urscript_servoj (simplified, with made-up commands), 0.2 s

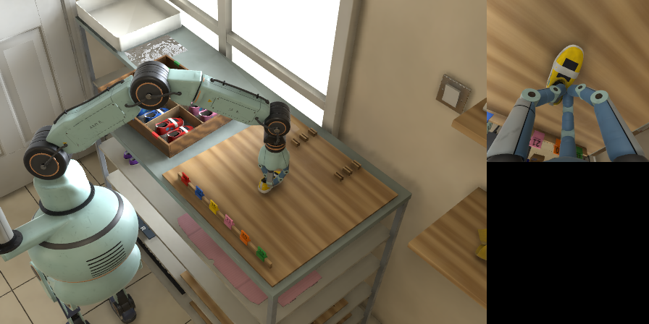R joints 128 56 65 10 67 42, -424 -507 873, 1 0 -100, -100 -9 -1, 1, tips 0 -11 146, 6 4 146, -6 3 146. Torso joints 165. Base. Camera -1265 309 2144, 54 -45 -71, -63 -77 1
servoj([2.2413, 0.9729, 1.1287, 0.1684, 1.1757, 0.7312])
rq_move(254)
set_thumb([0.000, -0.011, 0.146])
set_index([0.006, 0.004, 0.146])
set_middle([-0.006, 0.003, 0.146])
set_torso([0.165])
set_base([0.000, 0.000, 0.0000])

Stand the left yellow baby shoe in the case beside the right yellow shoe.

servoj([2.2476, 0.9481, 1.0965, 0.1639, 1.2320, 0.7356])
rq_move(255)
set_thumb([0.000, -0.003, 0.141])
set_index([-0.005, -0.003, 0.139])
set_middle([0.006, -0.003, 0.139])
